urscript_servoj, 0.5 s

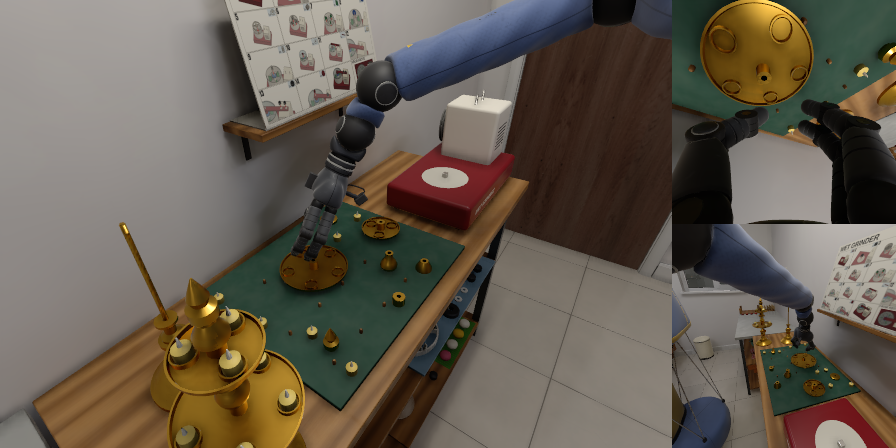R joints 100 55 -117 99 -41 11 11, 845 -291 887, 25 45 -86, -62 76 22, 41, tips 0 -32 176, 15 32 178, -15 31 178. Torso joints 687. Base. Camera 421 186 1373, 47 -67 -57, -84 -55 -5
servoj([1.7531, 0.9645, -2.0462, 1.7363, -0.7076, 0.1967, 0.1925])
rq_move(187)
set_thumb([0.000, -0.032, 0.176])
set_index([0.015, 0.032, 0.178])
set_middle([-0.015, 0.031, 0.178])
set_torso([0.687])
set_base([0.000, 0.000, 0.0000])

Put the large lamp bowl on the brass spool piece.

servoj([1.7222, 0.9753, -2.0496, 1.7088, -0.6972, 0.1970, 0.1668])
set_index([0.015, 0.031, 0.179])
